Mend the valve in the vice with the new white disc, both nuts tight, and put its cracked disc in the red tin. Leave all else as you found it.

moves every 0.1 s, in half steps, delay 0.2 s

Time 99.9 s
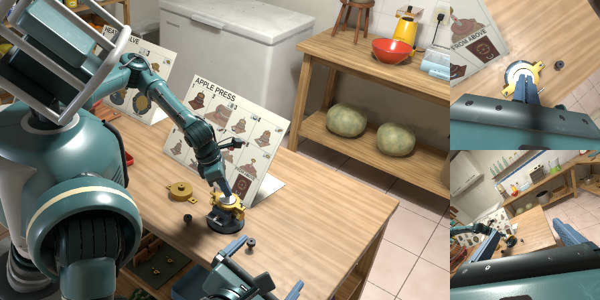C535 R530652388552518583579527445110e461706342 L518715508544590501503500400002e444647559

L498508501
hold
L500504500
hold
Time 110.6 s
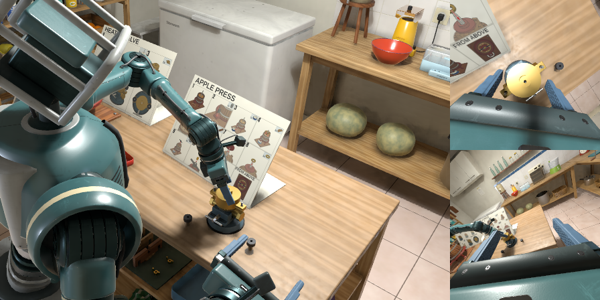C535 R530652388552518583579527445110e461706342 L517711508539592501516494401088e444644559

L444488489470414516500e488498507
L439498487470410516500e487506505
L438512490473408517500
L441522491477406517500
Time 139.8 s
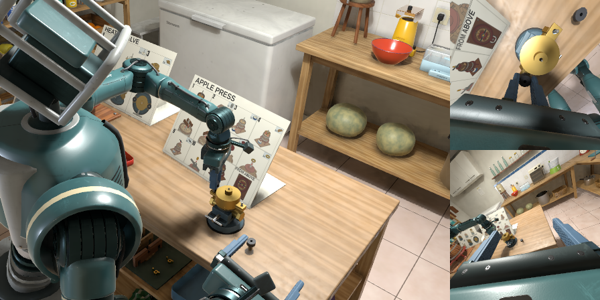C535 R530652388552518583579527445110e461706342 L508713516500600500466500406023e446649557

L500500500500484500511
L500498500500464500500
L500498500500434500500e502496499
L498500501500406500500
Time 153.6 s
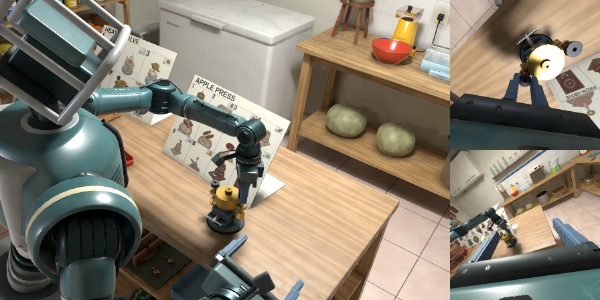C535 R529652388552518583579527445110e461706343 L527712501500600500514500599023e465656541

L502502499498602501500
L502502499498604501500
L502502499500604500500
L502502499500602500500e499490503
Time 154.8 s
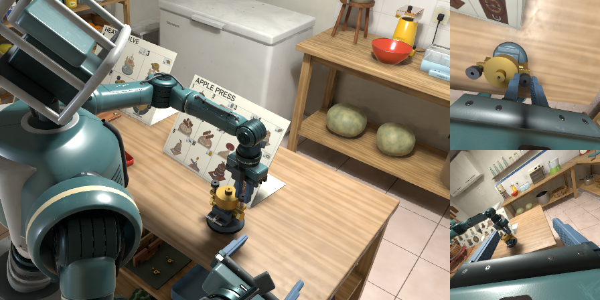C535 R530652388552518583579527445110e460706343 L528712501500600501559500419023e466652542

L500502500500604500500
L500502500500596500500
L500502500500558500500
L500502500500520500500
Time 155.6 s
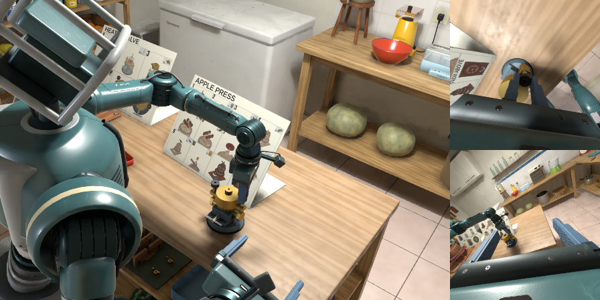C535 R529652388552518583579527445110e461706343 L528712501500600500467500406023e466651542

L500500500500434500500e502498499
L500500500500406500500
L500498500500394500500
L500500500500392500500
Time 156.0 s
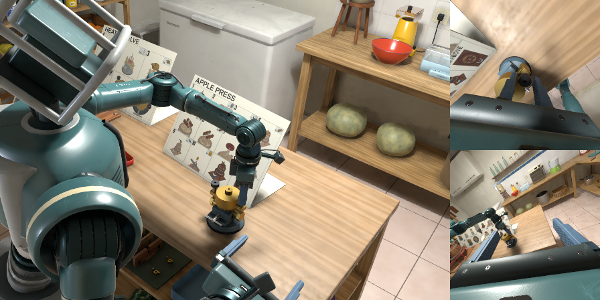C535 R530652388552518583579527445110e461706342 L527712501500600500504500400034e466651542

L500500500500394500500e500500500
L499500498500394500500
L500500500500392500500
L500502500500392500500
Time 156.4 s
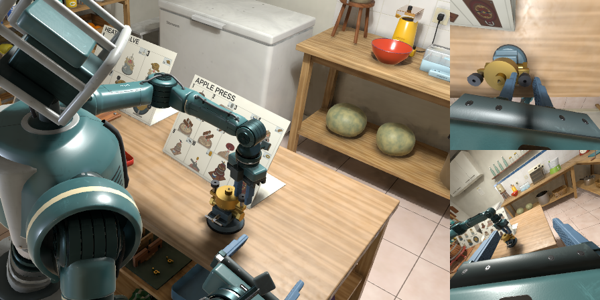C535 R530652388552518583579527445110e461706343 L528712501500600500576500435034e466652542

L500500500501392502500
L499500498501394502500e503504496
L500500500500392500500
L500500500500392500500
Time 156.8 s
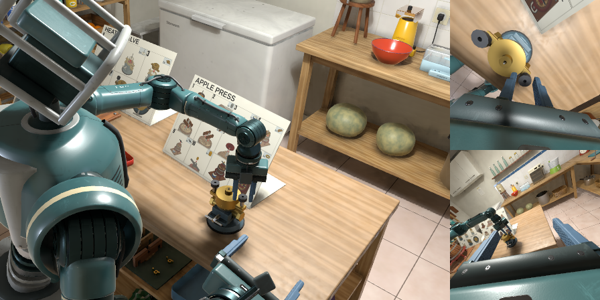C535 R530652388552518583579527445110e461706343 L527712501499600500599501513034e466654541

L500500500500394500500
L500500500502392499500e500502500
L500500500500392500500
L500500500500392500500
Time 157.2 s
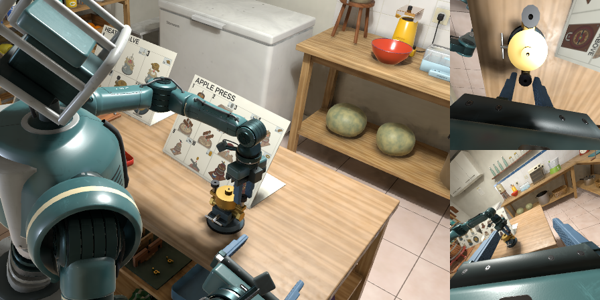C535 R530652388552518583579527445110e461706343 L527712501500600500558500581034e465655541

L500500500500394500500
L500500500500394500500
L500500500500394500500e501506497
L500500500500392500500
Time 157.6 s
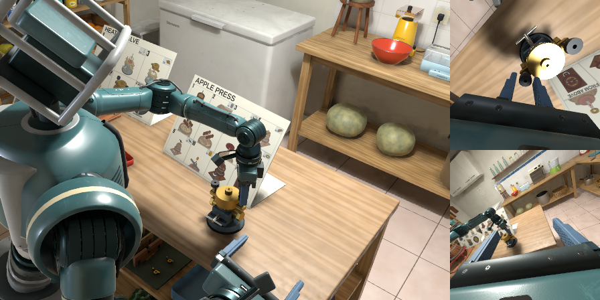C535 R530652388552518583579527445110e461706342 L528712501500600500480500598034e465658541

L500500500500392500500
L500502500500392500500e499508498
L500500500500394500500
L500500500500394500500
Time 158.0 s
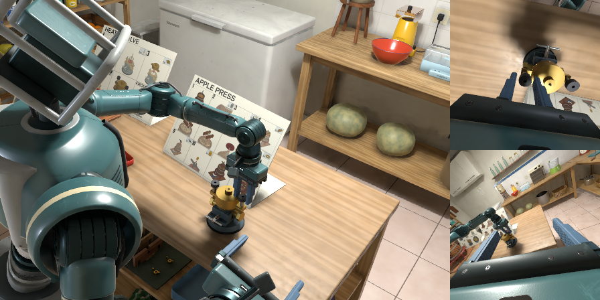C535 R530652388552518583579527445110e461706343 L528712501500600500414500551034e465660541

L500500500500392500500
L500500500500400500500e499508498
L500500500500440500500
L500500500500478500500
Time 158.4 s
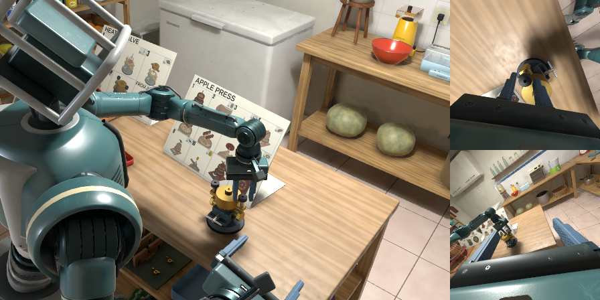C535 R530652388552518583579527445110e461706343 L528712501500600500404500473034e464662540

hold
hold
L500500500500516500466
L500500500500536500500
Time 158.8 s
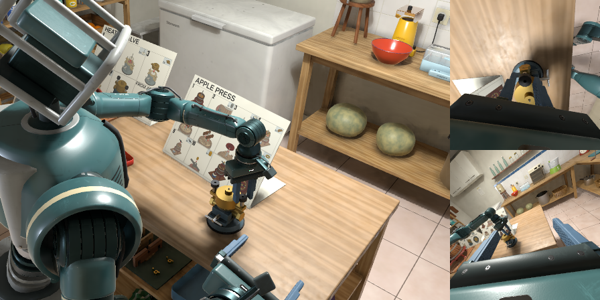C535 R530652388552518583579527445110e461706343 L528712501500600500410500455034e464662540

L500500500500566500500
L500500500500594500500
L500500500500606500500e502484504
L500500500500608500500
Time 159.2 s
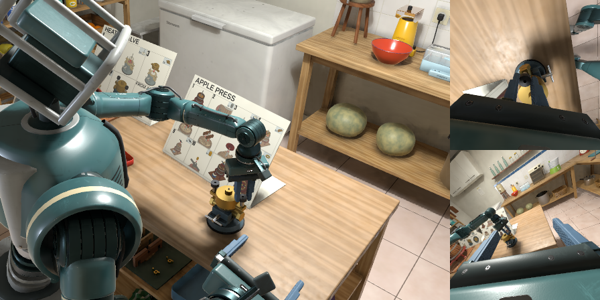C535 R530652388552518583579527445110e461706343 L527712501500600500400500492023e464661540

L500500500500606500500
L502500499500606500500
L502500499500608500500
L502500499500606500500e500484504
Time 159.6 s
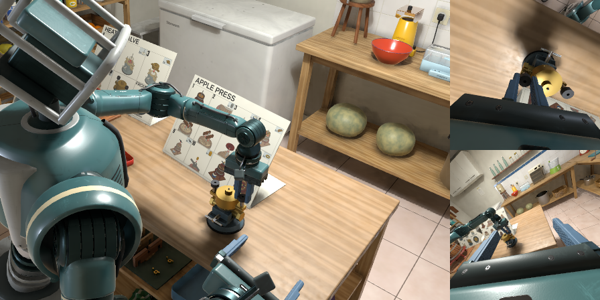C535 R529652388552518583579527445110e460706343 L527712501500600500427500568023e465659541

L502500499498608501500
L502500499498606501500
L502500499499608498500
L502500499499608498500
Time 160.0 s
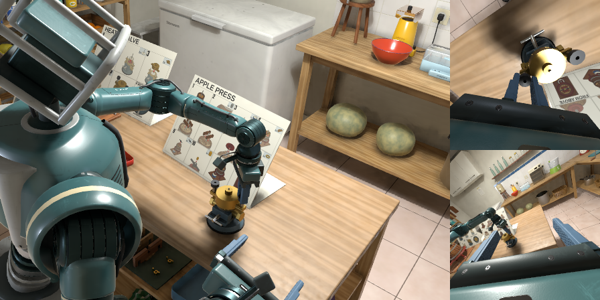C535 R529652388552518583579527445110e461706343 L527712501499600500500500600023e465656541

L502500499500608500500e503488501
L502500499498608501500
L501500497498608501500
L501500497500606500500
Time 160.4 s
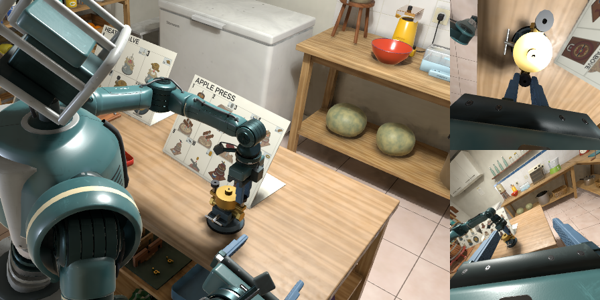C535 R529652388552518583579527445110e461706342 L527712501500600500573500568023e465654542

L501500497498606501500e501486502
L501500497498608501500
L501500497498608501500
L501500497498608501500
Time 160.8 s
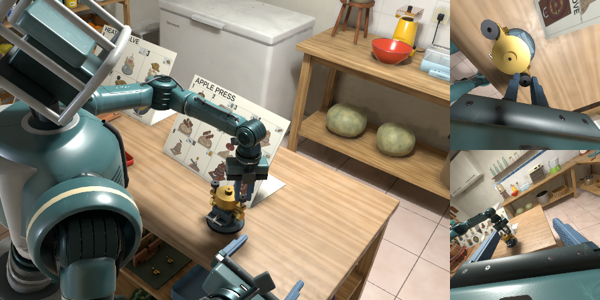C535 R529652388552518583579527445110e461706342 L527712501500600500600500493023e466652542

L501500497498608501500
L499500498500606500500e502492499
L499500498500608500500
L499500498498608501500
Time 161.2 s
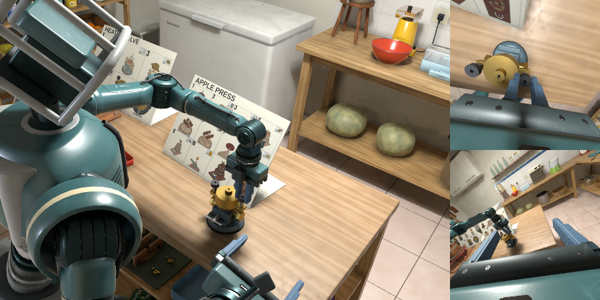C535 R530652388552518583579527445110e461706343 L528712501500600501562500421023e466652542

L499500498498608501500
L499500498500600500500e501490502
L499500498500562500500
hold
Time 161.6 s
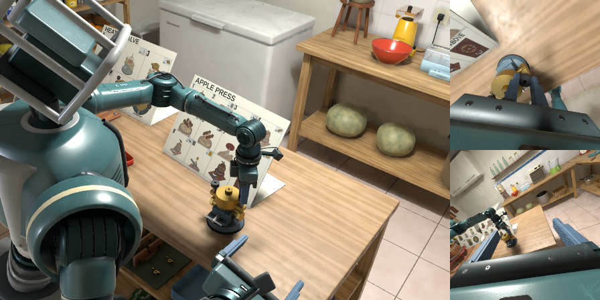C535 R530652388552518583579527445110e460706343 L528712501501600500485500401023e466650542

hold
hold
L500500500500484500511
L500500500500464500500
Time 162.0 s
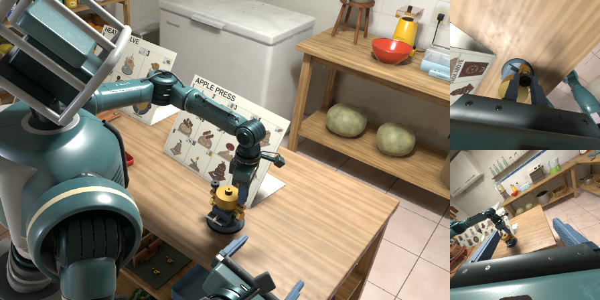C535 R530652388552518583579527445110e461706342 L528712501501600500468501405023e466650542

L500500500500434500500
L500500500500406500500
L500500500500396500500
L500500500500394500500e500498500
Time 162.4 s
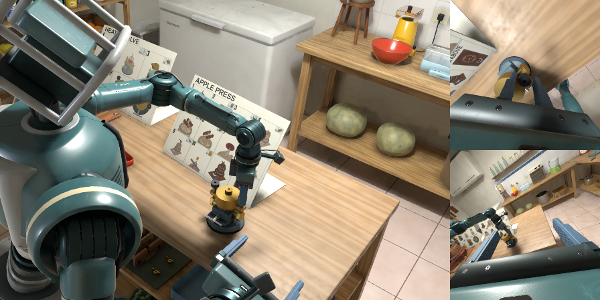C535 R530652388552518583579527445110e461706342 L528712501501600500505500400034e466651542

L500500500500394500500
L500500500500392500500
L500500500500392500500
L500500500500392500500
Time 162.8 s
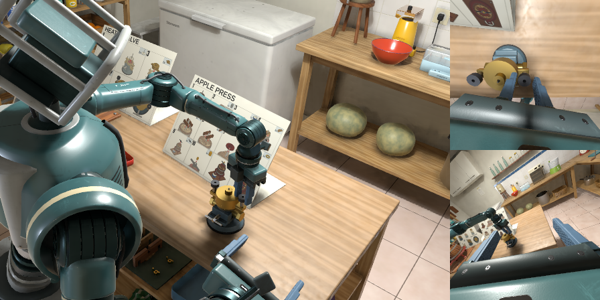C535 R530652388552518583579527445110e461706343 L527712501500600500576500435034e466652542

L500500500500392500500e498502501
L500500500500394500500
L500500500500394500500
L500500500500392500500
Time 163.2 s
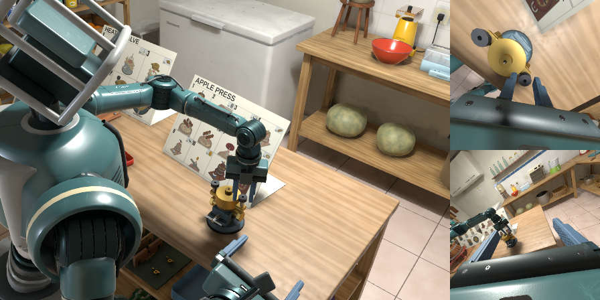C535 R530652388552518583579527445110e461706343 L528712501500600500599500512034e465653542

L500500500500392500500
L500500500500392500500e501506497
L500500500500392500500
L500502500500394500500
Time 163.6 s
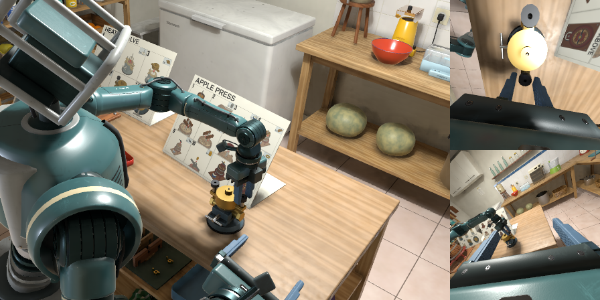C535 R530652388552518583579527445110e461706343 L528712501500600500558500581034e465656541

L500502500500394500500e498504501
L500500500500392500500
L500498500500392500500
L500500500500392500500
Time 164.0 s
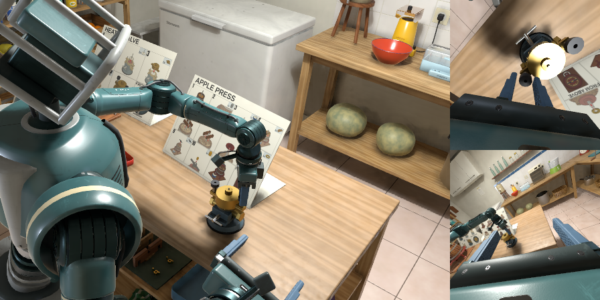C535 R530652388552518583579527445110e461706343 L528713501500600500480500598034e465657541

L500500500500394500500
L500500500500394500500e499506498
L500500500500394500500
L500502500500394500500
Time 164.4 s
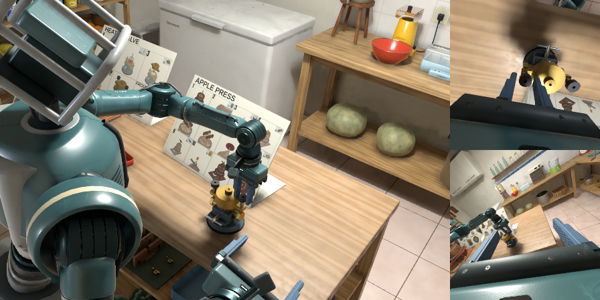C535 R530652388552518583579527445110e461706343 L528712501500600500414500551034e465660541

L500502500500394500500
L500500500500400500500e499508498
L500500500500438500500
L500498500500478500500
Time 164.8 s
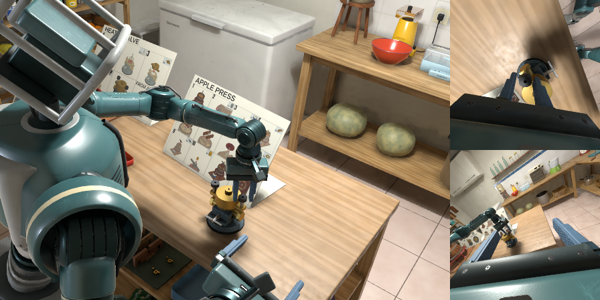C535 R530652388552518583579527445110e460706343 L528713501500600500404500473034e464662540

hold
hold
L500500500500516500466
L500500500500536500500
